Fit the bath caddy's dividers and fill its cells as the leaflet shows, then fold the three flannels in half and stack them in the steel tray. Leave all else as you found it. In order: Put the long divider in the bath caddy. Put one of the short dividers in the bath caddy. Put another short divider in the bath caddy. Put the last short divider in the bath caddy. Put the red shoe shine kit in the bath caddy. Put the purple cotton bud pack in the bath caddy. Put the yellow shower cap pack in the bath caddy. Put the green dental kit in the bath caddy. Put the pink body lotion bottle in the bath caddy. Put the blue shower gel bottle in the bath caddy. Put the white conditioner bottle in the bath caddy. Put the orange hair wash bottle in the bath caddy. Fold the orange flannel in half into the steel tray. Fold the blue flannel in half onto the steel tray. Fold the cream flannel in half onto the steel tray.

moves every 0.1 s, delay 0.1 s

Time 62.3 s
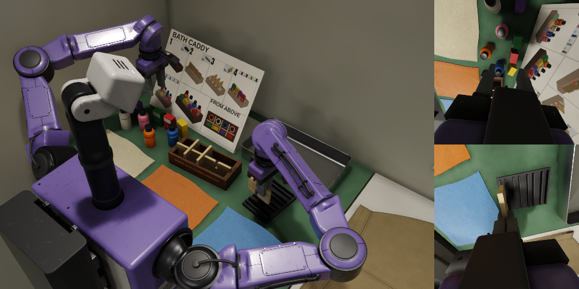C545 R532739443500600500574500568007e562695364 L449719535500600500566500575045e374670499

R491492513499483500500
R489497515500481500500
R489499515500481500500e497505521
R488500516501481500500
R488500516500481500500
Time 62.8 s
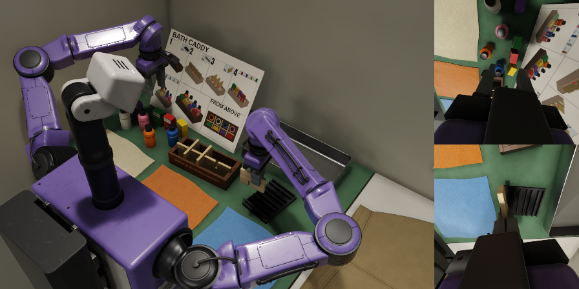C545 R528736449500600499553501585007e561693372 L449719535500600500566500575045e374670499

R488500516500481500500
R489500516500481500500
R489500516501480500500
R489500516501480500500e494507520
R489500516501481500500e494510520
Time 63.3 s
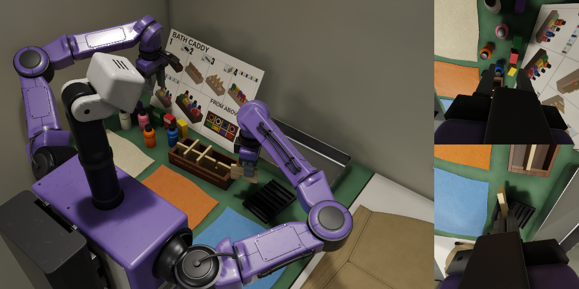C545 R522736457500600499524500597007e559695382 L449719535500600500566500575045e374671499

R488500517500481500500
R488500517500481500500
R488500516500481500500
R488500516501481500500
R489500516501481500500
